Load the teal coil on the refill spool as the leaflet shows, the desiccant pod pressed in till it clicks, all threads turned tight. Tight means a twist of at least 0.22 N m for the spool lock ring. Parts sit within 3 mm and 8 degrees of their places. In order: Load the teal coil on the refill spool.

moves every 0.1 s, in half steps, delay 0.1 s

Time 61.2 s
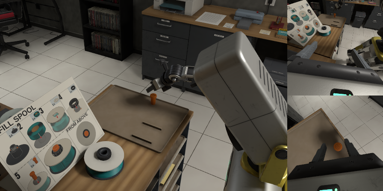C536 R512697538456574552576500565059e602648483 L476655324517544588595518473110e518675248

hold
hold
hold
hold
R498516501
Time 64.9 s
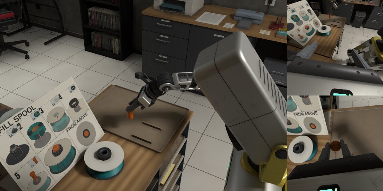C536 R484686481434573514521500598032e591650483 L476656324517544588595518473110e518675248

R464482423498476501500
R477488446500482500500
R488494470500490500500
R494496487500496500500
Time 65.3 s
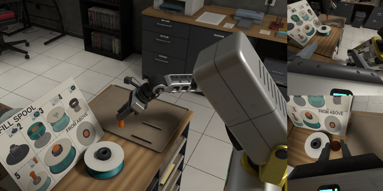C536 R475682464432573501501500600032e581652483 L476656324517544588595518473110e518675248

hold
hold
hold
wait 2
R490502478e484498498
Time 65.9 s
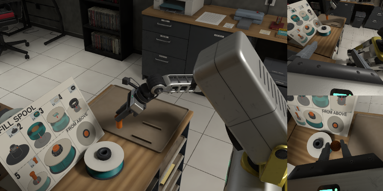C536 R475681462432573500499500600032e580653482 L476656324517544588595518473110e518675248

R477506453
R467508431
R461508418498500501500
R459508415499500503500
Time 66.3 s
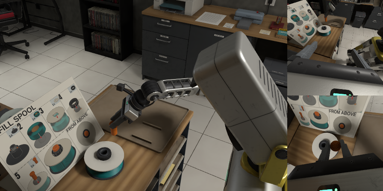C536 R469683451432573499499500600032e573654481 L476656324517544588595518473110e518675248

R462510420
R473522444
R486534471
R495530489
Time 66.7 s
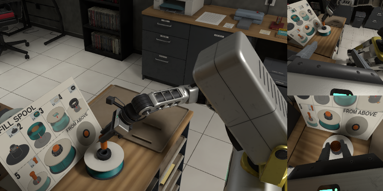C536 R462687436431573499499500600032e560658475 L476656323517544588595518473110e518675248

R501520497
R500516500
R500514500
R500510500
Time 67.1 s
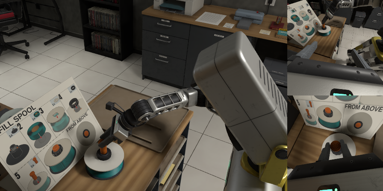C536 R462691435431573499499501600032e559661474 L476655324517544588595518473110e518675248

hold
hold
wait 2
R500522500
R500542500e507510500
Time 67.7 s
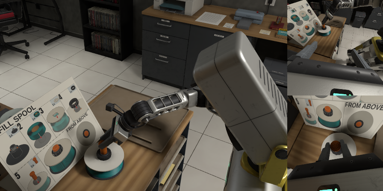C536 R462692435431573499499501600032e560661474 L476656324517544588595518473110e518675248

R500542500
R500532500
R500524500
R500518500
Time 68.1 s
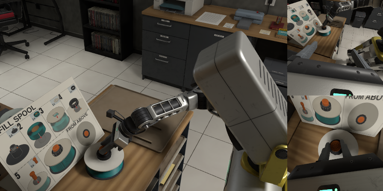C536 R462700435431573499499500600032e561664474 L476656324517544588595518473110e518675248

R501516502
R501522502
R501524502
R501522502
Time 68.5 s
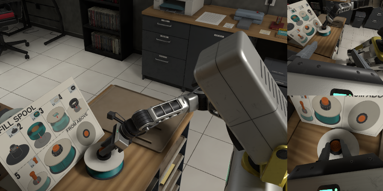C536 R462702435430571499499501600032e561665474 L476655323517544588595518473110e518675248

R500514500
R500508500
R500502500501500497500
R500496500
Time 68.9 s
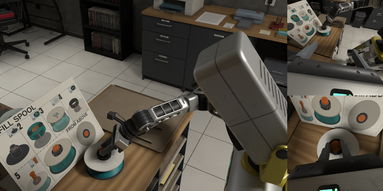C536 R462702435430572499499501600032e561665474 L476656323517544588595518473110e518675248

R500494500
hold
hold
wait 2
R500496500500500500525
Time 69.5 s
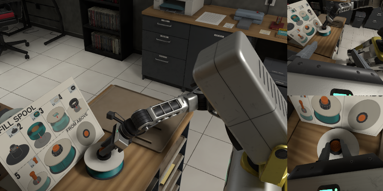C536 R462702435431572499499501600032e561665474 L476655324517544588595518473110e518675248

R500492500500500500527
R509480499
R516456502500500500517
R529434500
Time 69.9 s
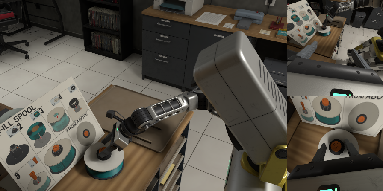C536 R462699435431572499499501600059e561664474 L476656324517544588595518473110e518675248

R542422502500500500521
R549416502
R549420502500500500511
R540436500e518464512
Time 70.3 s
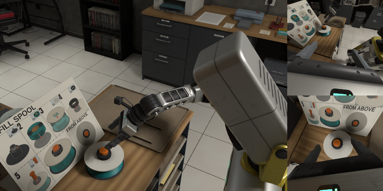C536 R470682435431572499499501600097e565657478 L476656324517544588595518473110e518675248

R529454500
R517474501
R507490500
hold
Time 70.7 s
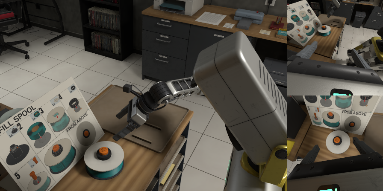C536 R477672435430572499499501600108e569651480 L476655324517544588595518473110e518675248

hold
hold
hold
hold
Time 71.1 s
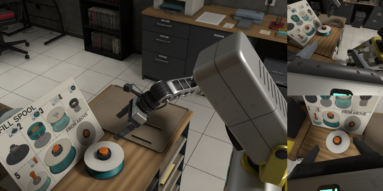C536 R477671436431572499499501600108e569651480 L476655324517544588595518473110e518675248

hold
hold
hold
hold
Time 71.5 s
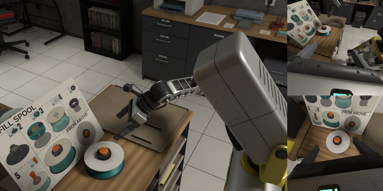C536 R477671436431572499499501600108e569651480 L476655324517544588595518473110e518675248

done
